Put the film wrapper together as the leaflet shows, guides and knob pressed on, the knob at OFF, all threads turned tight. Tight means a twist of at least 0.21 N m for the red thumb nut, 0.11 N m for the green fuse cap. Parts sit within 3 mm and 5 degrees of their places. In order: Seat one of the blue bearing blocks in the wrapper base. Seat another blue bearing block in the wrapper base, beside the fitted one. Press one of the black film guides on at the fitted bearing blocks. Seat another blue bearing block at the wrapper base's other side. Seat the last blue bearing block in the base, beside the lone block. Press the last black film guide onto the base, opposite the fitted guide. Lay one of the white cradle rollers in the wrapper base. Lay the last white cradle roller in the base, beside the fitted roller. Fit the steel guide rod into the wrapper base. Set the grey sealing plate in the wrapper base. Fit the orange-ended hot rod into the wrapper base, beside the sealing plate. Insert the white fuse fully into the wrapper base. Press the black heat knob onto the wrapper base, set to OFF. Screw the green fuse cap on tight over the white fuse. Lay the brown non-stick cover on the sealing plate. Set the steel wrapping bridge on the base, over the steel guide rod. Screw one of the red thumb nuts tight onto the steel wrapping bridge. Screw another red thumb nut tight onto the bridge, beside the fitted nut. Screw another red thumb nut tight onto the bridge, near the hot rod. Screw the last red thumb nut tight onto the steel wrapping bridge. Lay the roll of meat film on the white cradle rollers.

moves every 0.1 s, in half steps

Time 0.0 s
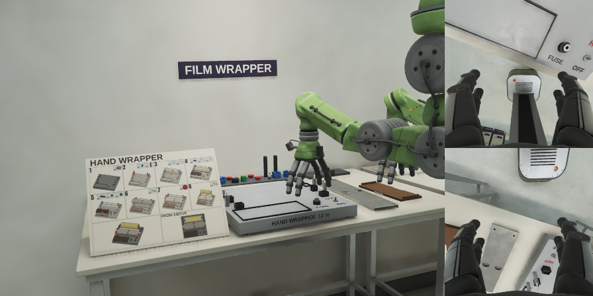C509 R647580558500600500421500439126t518426647i518574647m482574647r482426647e685545497 L568580535500600500579500561126t518574647i518426647m482426647r482574647e597534465

R500498498 L500498498
E510506
E535519
E566535
E587545
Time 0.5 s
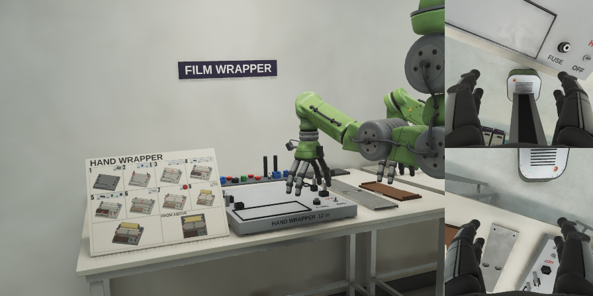C509 R647579558500600500421500439126t518426647i518574647m482574647r482426647e685544497 L568579535500600500579500561126t518574647i518426647m482426647r482574647e597534465

E587545
E565533
hold
hold
hold
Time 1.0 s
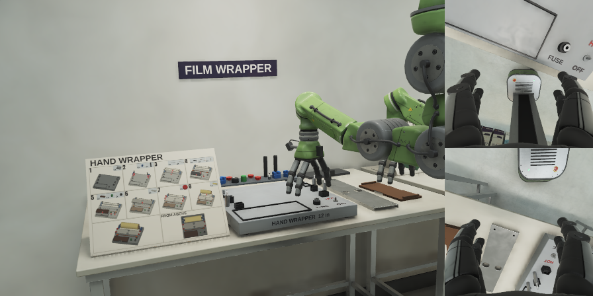C509 R647579558500600500421500439126t518426647i518574647m482574647r482426647e685544497 L568579535500600500579500561126t518574647i518426647m482426647r482574647e597534465

hold
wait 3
R501494498 L501494498
R501480498e500482500 L501480498e500482500
R501464498e500466500 L501464498e500466500
R501450496e499454502 L500450497e499454502
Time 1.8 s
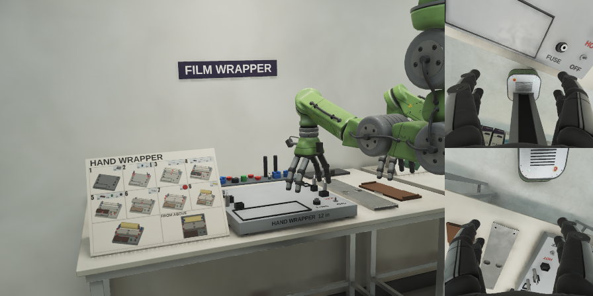C509 R647575558500600500421500439126t518426647i518574647m482574647r482426647e685540497 L568575535500600500579500561126t518574647i518426647m482426647r482574647e597530465

R501448496e499452502 L501448496e499452502
R501450498e499452502 L502448497e499452502
R501454498e499454502 L501454498e499454502
R501454498e499454502 L500454500e499454502
R500456497e500456500 L501456498e500456500
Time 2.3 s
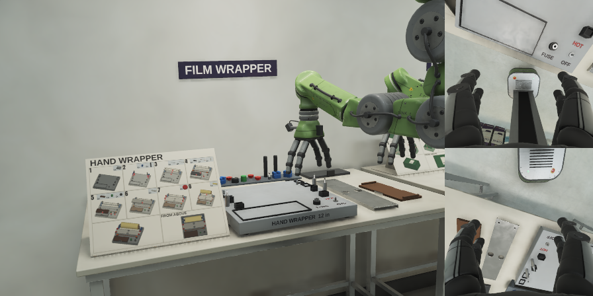C509 R647562558500600500421500439126t518426647i518574647m482574647r482426647e685527497 L568562535500600500579500561126t518574647i518426647m482426647r482574647e597517465

R500464497e500464500 L501464498e500462500
R501480498e500478500 L501478496e500474497
Re499492502 L501492496e500490500
hold
hold
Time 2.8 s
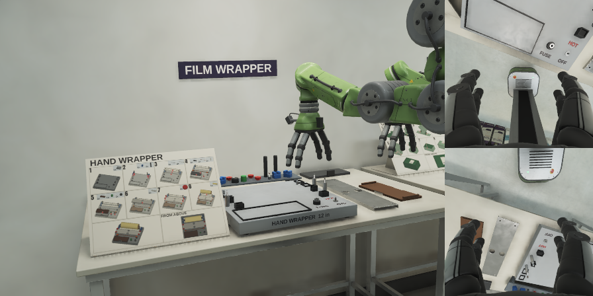C509 R647558558500600500421500439126t518426647i518574647m482574647r482426647e685522497 L568558535500600500579500561126t518574647i518426647m482426647r482574647e597512465

hold
L500498497
R501494496 L495494494500492500500
R500492497 L489488489500484500500
R499492502 L482488481500476500500
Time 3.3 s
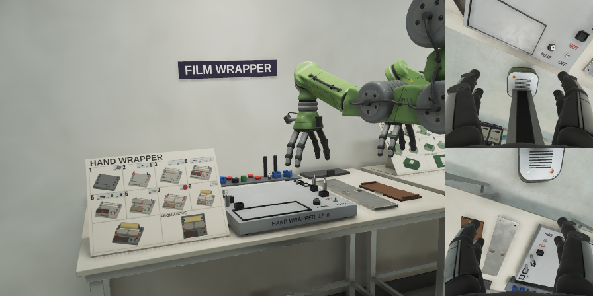C509 R647557558500600500421500439126t518426647i518574647m482574647r482426647e685522497 L567556534500600500576500565126t518574647i518426647m482426647r482574647e596511465

R498492506500502500500 L477490477500468500500
R497494510 L473492476500464500500
R496496515500504500500 L473492476500462500500
R495494519 L474492475500462500500
R496494522502504501500 L474492475500462500500
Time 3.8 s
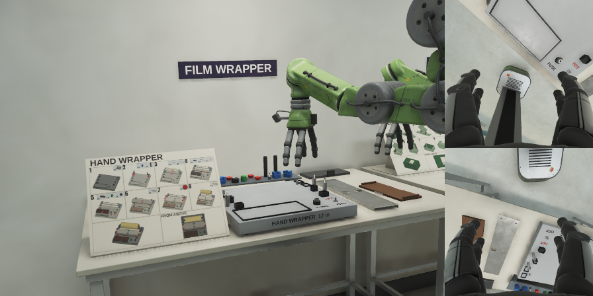C509 R646556562500600499419499441126t518426647i518574647m482574647r482426647e683521500 L560555528500600500551500586126t518574647i518426647m482426647r482574647e594512462

R496494525502506501500 L474492475499462502500
R498492526500506500500 L474492475499464502500
R498492526501506498500 L474492475500464500500
R498492529503506500500 L473494476500462500500
R499492527502506501500 L474494475500462500500
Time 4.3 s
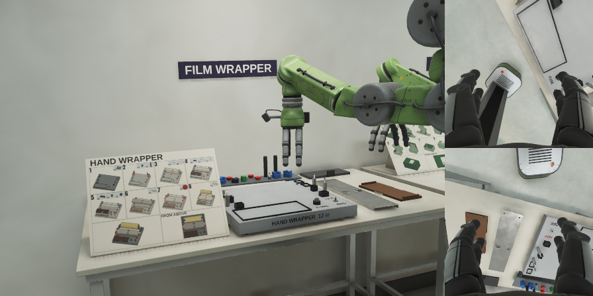C509 R645554569500600500416500445126t518426647i518574647m482574647r482426647e680519507 L552553522500600500518500598126t518574647i518426647m482426647r482574647e592512459

R501490528500506500500 L474492475500464500500
R504490528500506500500 L474492475500464500500
R504490528502506501500 L473492476499464502500
R506492528502506501500 L474492475499462502500
R508490526500508500500 L474490475500462500500
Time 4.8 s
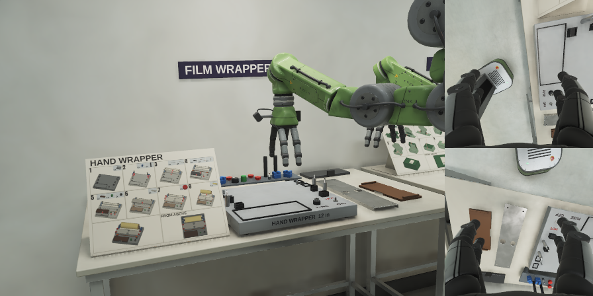C509 R646552578499600500413499450126t518426647i518574647m482574647r482426647e678518513 L545551516500600500484500599126t518574647i518426647m482426647r482574647e590513458

R509490527501508498500 L474492475500464500500
R510490526501508498500 L473492476500464500500
R512490524502506501500 L474492475500462500500
R513490525502506501500 L474492475500462500500
R514492524500508500500 L474494475500464500500
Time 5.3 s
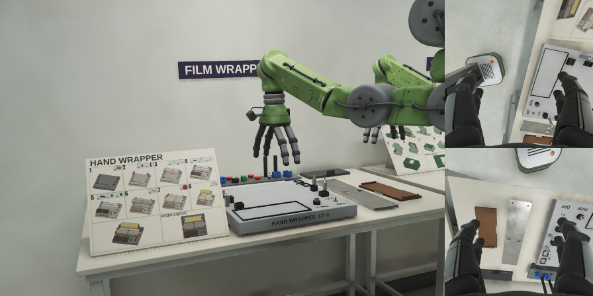C509 R648550585500600500410500456126t518426647i518574647m482574647r482426647e677516519 L538549510500600500451500587126t518574647i518426647m482426647r482574647e587513456

R516490525500508500500 L474492475500464500500
R516490525500508500500 L476492476500464500500
R517490523503508500500 L473492476497462500500
R518490522503508500500 L473492476497462500500
R520490520500506500500 L474492475500464500500
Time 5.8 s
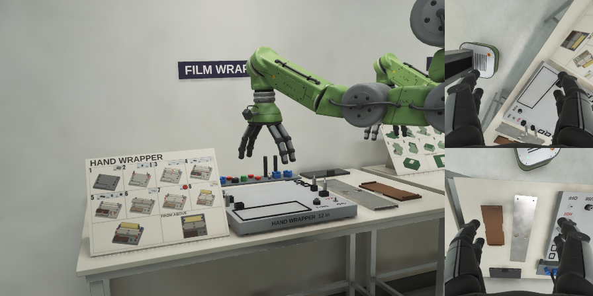C509 R652548591500600500407500462126t518426647i518574647m482574647r482426647e677514524 L531548504500600499426501568126t518574647i518426647m482426647r482574647e584512455

R521490519500506500500e503482515 L474492475502464501500
R519492517500506500500 L476494476500466500500
R514494511 L485496483500478500500e491490498
R506498502500502500500
hold
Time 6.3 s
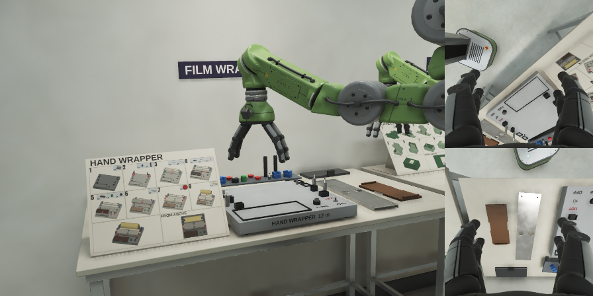C509 R656547596500600499406500466126t518426647i518574647m482574647r482426647e678510527 L525546500500600500411500546126t518574647i518426647m482426647r482574647e581511454

hold
hold
hold
R501496496 L502498497
L504496495
hold
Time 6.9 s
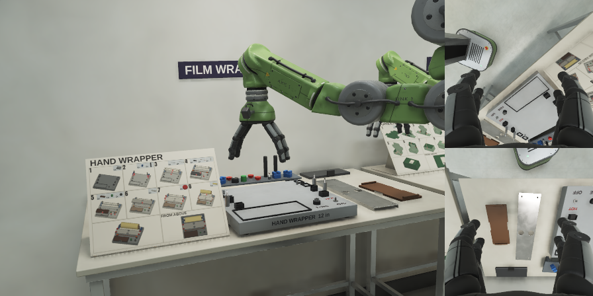C509 R656546596500600499406500467126t518426647i518574647m482574647r482426647e678510527 L525546499500600500411500546126t518574647i518426647m482426647r482574647e582511454

hold
hold
R511496506502504501500 L489496489500484500500
R519492515502506501500 L478494480500468500500
R524490518500506500500 L474492475500462500500
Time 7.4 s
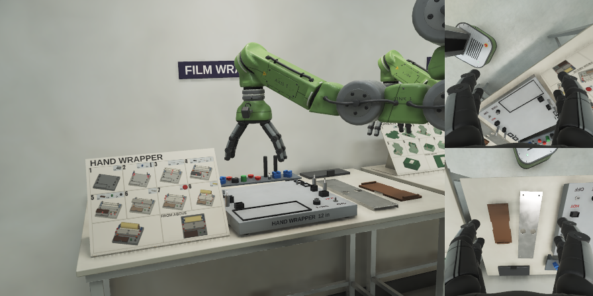C509 R658546598499600500405499469126t518426647i518574647m482574647r482426647e679510528 L523546497500600500407500536126t518574647i518426647m482426647r482574647e580511453

R525492517501508498500 L474492475500464500500
R525490517501508498500 L474492475500464500500
R525490517500506500500 L474492475500462500500
R525490517500506500500 L474492475499462502500
R526492515500508500500 L474492475499464502500
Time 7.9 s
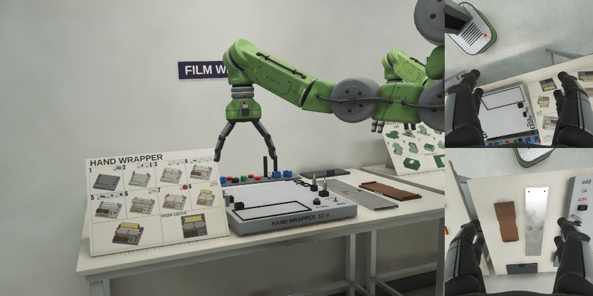C509 R664544603500600500403500475126t518426647i518574647m482574647r482426647e680508532 L516544491500600500400500502126t518574647i518426647m482426647r482574647e576509452

R526492515500508500500 L474492475500464500500
R525490517500506500500 L474492475500462500500
R525490517501506498500 L473492476500462500500
R525492517501508498500 L474492478500464500500
R525492517502508501500 L474492475500464500500
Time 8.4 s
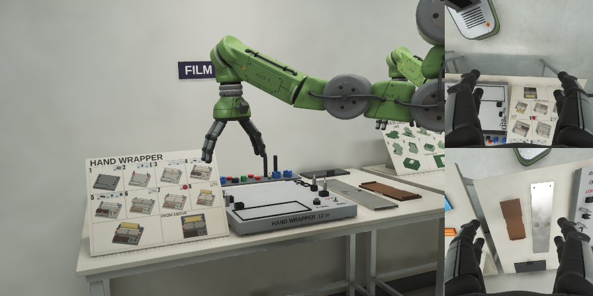C509 R671542608500600500402500482126t518426647i518574647m482574647r482426647e682506536 L507542485501600500406501465126t518574647i518426647m482426647r482574647e571507451

R525490517502506501500 L474492475500462503500
R526490515500506500500 L474492475499462502500
R526490515500508500500 L476492476500464500500
R523492516500508500500 L474492475500464500500
R523492516501506498500 L474494475500462500500
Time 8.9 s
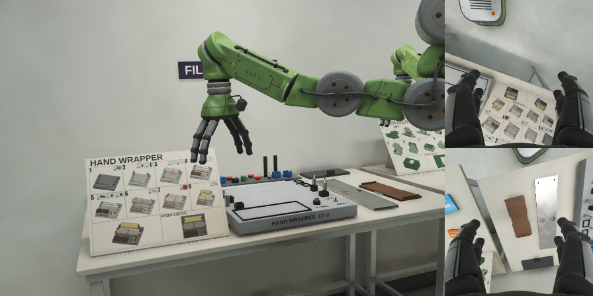C509 R678540613500600499401500489126t518426647i518574647m482574647r482426647e685504541 L500540478501600500424500435126t518574647i518426647m482426647r482574647e566505450

R522492514501506498500 L474490475502462501500
R520490513 L476492476502464501500
R518492509502504501500 L474492475499464502500
R517494508500504500500 L474492475499464502500
R512496507500504500500 L474492475500462500500
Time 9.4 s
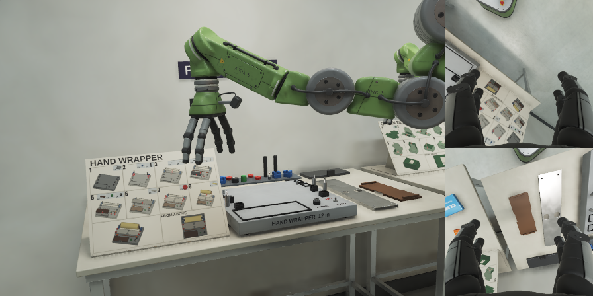C509 R682538617500600500400500493126t518426647i518574647m482574647r482426647e686502544 L493539472500600500451500413126t518574647i518426647m482426647r482574647e561504448

R509496505 L476492476500464500500
R508496503500502500500 L482494481500472500500
R506496502500502500500 L487496485500480500500
Re500470490 Le504464495
Re499472489
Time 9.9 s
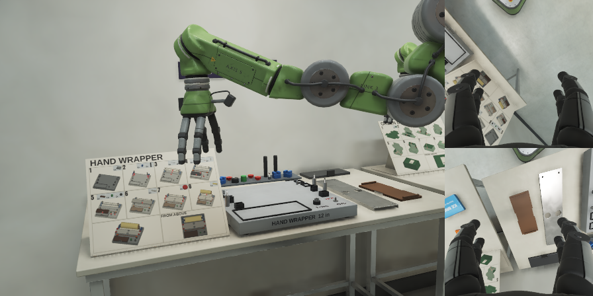C509 R683538618500600500400500494126t518426647i518574647m482574647r482426647e687501545 L488538469501600500468500405126t518574647i518426647m482426647r482574647e558500447

L503498500500500503500
R502500497
hold
Re499472489 L501498498
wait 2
L502498497
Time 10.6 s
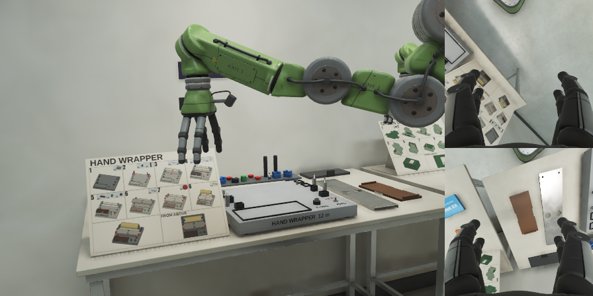C509 R683538618500600500400500494126t518426647i518574647m482574647r482426647e687502545 L489538469500600500468500405126t518574647i518426647m482426647r482574647e559498447

B503500499
B508500496
B514499493
B520499490
B526499488
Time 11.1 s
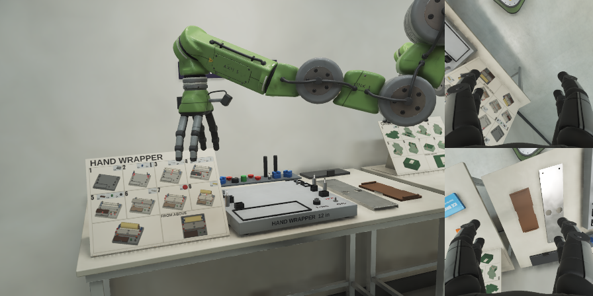C509 R684538622500600500400500497126t518426647i518574647m482574647r482426647e686502550 L486537478500600500466500406126t518574647i518426647m482426647r482574647e556498453

B532498486
B536498484
B540498481
B544497479
B547497478
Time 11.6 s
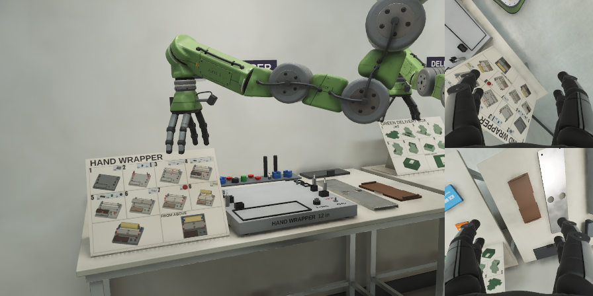C509 R684537638500600500400500503126t518426647i518574647m482574647r482426647e681502564 L476538508500600500460500408126t518574647i518426647m482426647r482574647e545498476

B550497477
B552497475
B554496474
B555496474
B556496474
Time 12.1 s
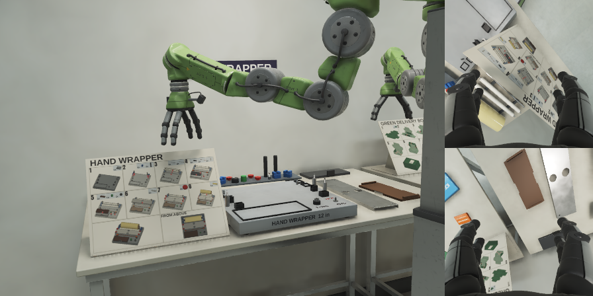C509 R686538660500600500401500513126t518426647i518574647m482574647r482426647e677502586 L468538549500600500452500413126t518574647i518426647m482426647r482574647e534498510

B555496474
B554497475
B552497476
B550497476
B547497478
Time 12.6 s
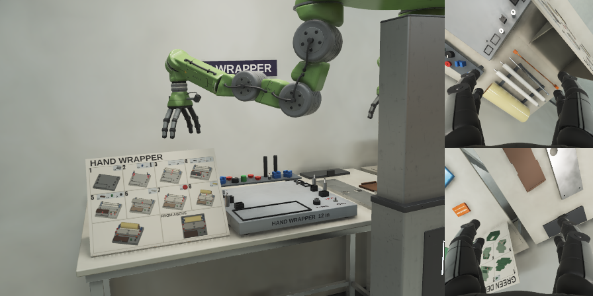C509 R690538678500600500402500521126t518426647i518574647m482574647r482426647e675502607 L463538586500600500444500417126t518574647i518426647m482426647r482574647e525498546

B544498480
B540498481
B535498483
B530498486
B525498488
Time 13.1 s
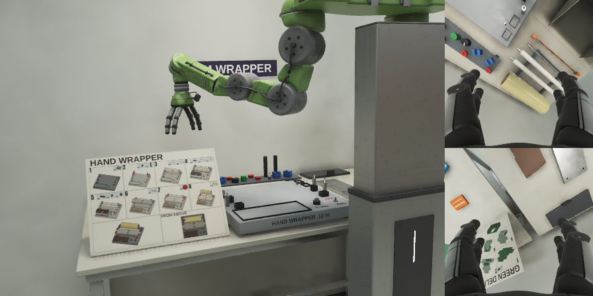C509 R695538694500600500404500528126t518426647i518574647m482574647r482426647e675502623 L462538619500600500439500421126t518574647i518426647m482426647r482574647e521498572

B520499490
B514499493
B508500497
hold
hold
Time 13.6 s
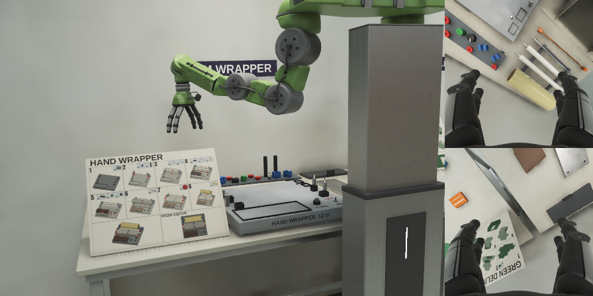C509 R696538698500600500404500529126t518426647i518574647m482574647r482426647e675502628 L462538626500600499437500422126t518574647i518426647m482426647r482574647e520498580

hold
hold
hold
hold
hold
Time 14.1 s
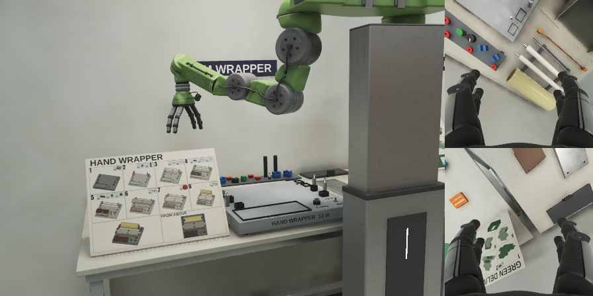C509 R696538698500600500404500529126t518426647i518574647m482574647r482426647e675502629 L462538626500600500437500422126t518574647i518426647m482426647r482574647e520498580

hold
hold
hold
hold
L507512504501494503500t500496500i500504500m500504500r500496500
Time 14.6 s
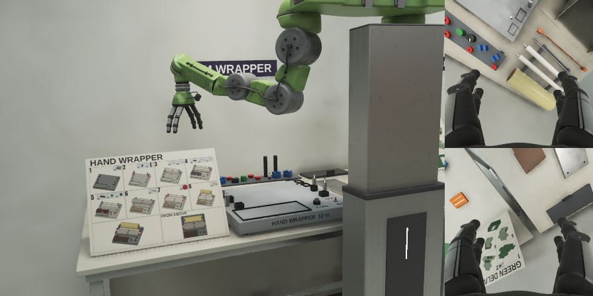C509 R696538697500600500404500529126t518426647i518574647m482574647r482426647e675502628 L462538626500600500438500422126t518574647i518426647m482426647r482574647e520498580

L514530515500488506500t500490500i500510500m500510500r500490500e515524505
L523558528501482509500t500488500i500512500m500512500r500488500
L528578538504476514500t500490500i500511500m500511500r500489500
L533594542506472514500t500493500i500511500m500511500r500489500
L533594542508470515500t500494500i500511500m500511500r500489500
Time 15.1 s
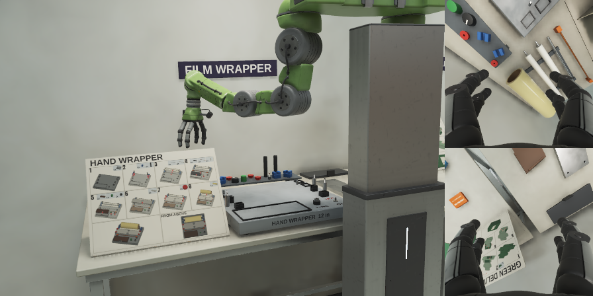C509 R696538698500600500404500529126t518426647i518574647m482574647r482426647e675502629 L468557635490599501455496411100t518559647i518443647m482443647r482557647e527513582

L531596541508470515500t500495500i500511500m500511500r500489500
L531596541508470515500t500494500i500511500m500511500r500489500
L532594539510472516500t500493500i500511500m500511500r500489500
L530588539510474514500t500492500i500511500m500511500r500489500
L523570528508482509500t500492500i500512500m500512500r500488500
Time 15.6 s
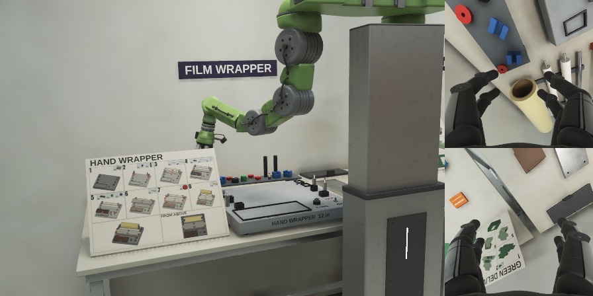C509 R696538698500600500404500529126t518426647i518574647m482574647r482426647e675502628 L476581646477597504480499402074t518549647i518459647m482459647r482541647e536530582

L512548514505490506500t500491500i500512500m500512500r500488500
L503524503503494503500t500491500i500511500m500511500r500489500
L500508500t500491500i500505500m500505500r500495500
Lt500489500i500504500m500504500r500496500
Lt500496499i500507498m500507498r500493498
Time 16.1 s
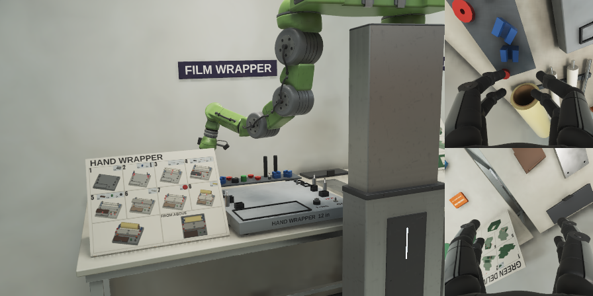C509 R696538698500600500404500529126t518426647i518574647m482574647r482426647e675502628 L477586648475597504483500401048t518534647i518470647m482470647r482530647e538533583

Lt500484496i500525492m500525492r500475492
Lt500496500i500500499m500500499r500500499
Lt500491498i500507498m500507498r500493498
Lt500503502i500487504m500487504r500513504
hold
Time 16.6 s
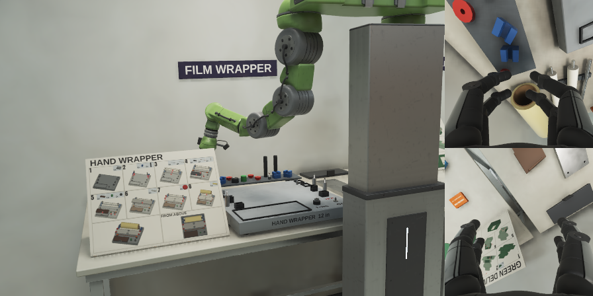C509 R696538698500600500404500529126t518426647i518574647m482574647r482426647e675502629 L477586648475597504483500401033t518526646i518477645m482477645r482523645e538533582

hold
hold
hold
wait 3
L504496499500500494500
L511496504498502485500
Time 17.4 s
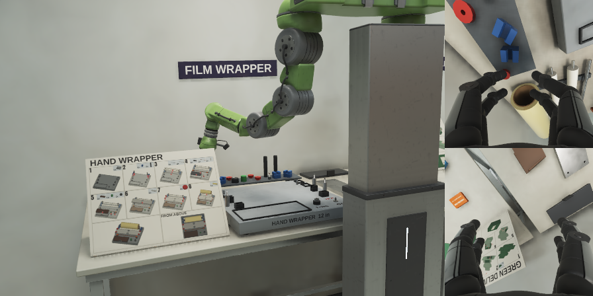C509 R696538698500600500404500529126t518426647i518574647m482574647r482426647e675502629 L477586648476597504483500401041t518529647i518472647m482472647r482528647e537533583

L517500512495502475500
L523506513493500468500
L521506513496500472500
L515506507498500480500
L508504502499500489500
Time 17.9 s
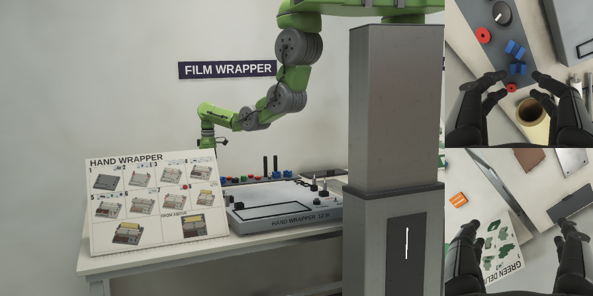C509 R696538698500600500404500529126t518426647i518574647m482574647r482426647e675502629 L483587651498600500483500402041t518529647i518472647m482472647r482528647e531527589

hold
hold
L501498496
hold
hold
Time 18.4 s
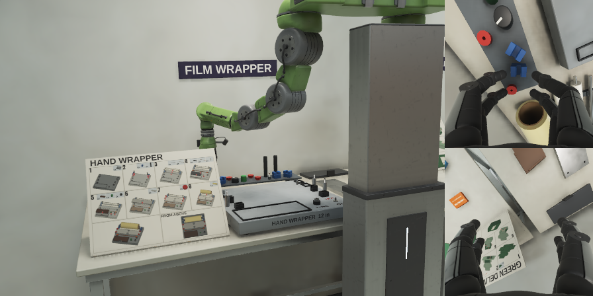C509 R697538698500600500404500529126t518426647i518574647m482574647r482426647e675502628 L483587651500600500483500402041t518529647i518472647m482472647r482528647e530526590

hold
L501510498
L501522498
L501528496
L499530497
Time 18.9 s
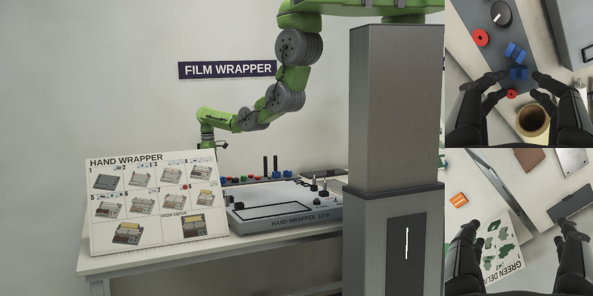C509 R696538698500600500404500529126t518426647i518574647m482574647r482426647e675502628 L483591652500600500483500402041t518529647i518472647m482472647r482528647e530527590

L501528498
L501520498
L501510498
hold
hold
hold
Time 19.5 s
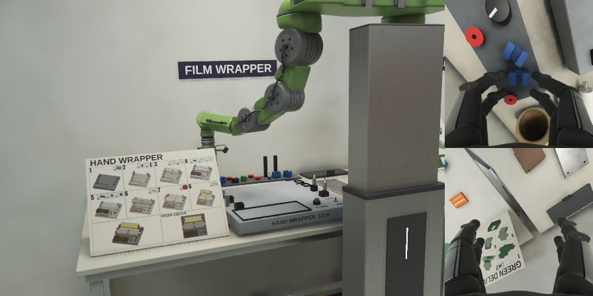C509 R696538698500600500404500529126t518426647i518574647m482574647r482426647e675502628 L483596652500600500483500402041t518529647i518472647m482472647r482528647e530528590

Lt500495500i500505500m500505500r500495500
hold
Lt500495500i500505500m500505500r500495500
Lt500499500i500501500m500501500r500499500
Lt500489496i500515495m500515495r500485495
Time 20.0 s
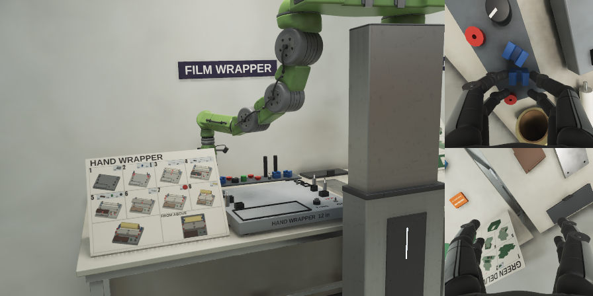C509 R696538698500600500404500529126t518426647i518574647m482574647r482426647e675502628 L483596652500600500483500402032t518524647i518476647m482476647r482524647e530528590

Lt500478491i500531487m500530487r500470487
Lt500470486i500541478m500539479r500461479
Lt500474488i500537481m500525486r500475486
L501494496t500477491i500533485m500513494r500487494
L501488496t500482494i500527490m500507498r500493498
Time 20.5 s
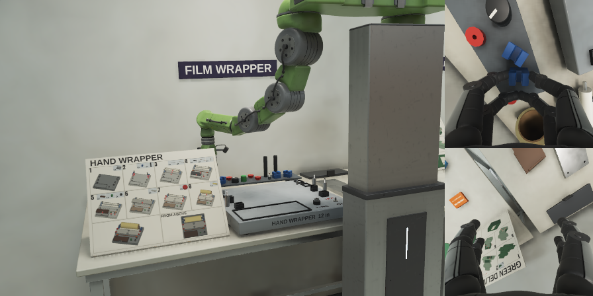C509 R696538698500600500404500529126t518426647i518574647m482574647r482426647e675502628 L483596651500600500483500402027t518521646i518478646m482495640r482505640e530528590

L501478498t500485495i500522492m500503500r500497500
L501470498t500488497i500518495m500500501r500500501
L499466497t500491498i500514496m500497502r500503502
L501470498t500493498i500511497m500494502r500506502
L501476498t500494499i500509498m500492503r500508503
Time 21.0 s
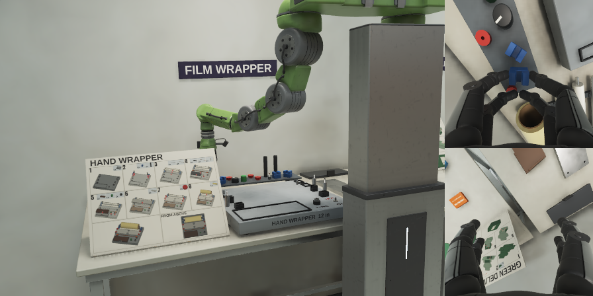C509 R696538698500600500404500529126t518426647i518574647m482574647r482426647e675502628 L483589652500600500483500402029t518522647i518477647m482490643r482510643e531527590

Lt500495498i500507498m500492502r500508502
Lt500496499i500506499m500493502r500507502
Li500505499
hold
L501496490498498499500t500493498i500509497m500502499r500498499
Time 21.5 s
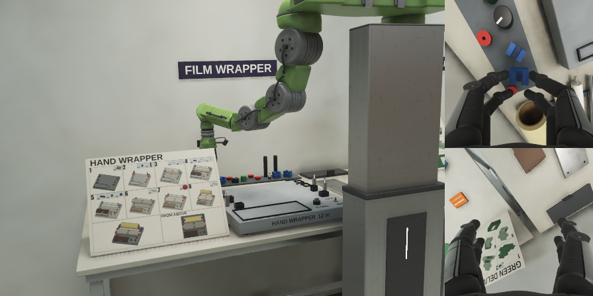C509 R696538698500600500404500529126t518426647i518574647m482574647r482426647e675502628 L483588652500600500483500402030t518523647i518477647m482483645r482517645e530527590

L504490474497496501500i500510497m500504499r500496499
L507488450497488503500
L513490424494480505500t500493498
L517490407492476506500i500509498m500501500r500500501
L520490397491474508500t500495498i500507498m500498501r500502501
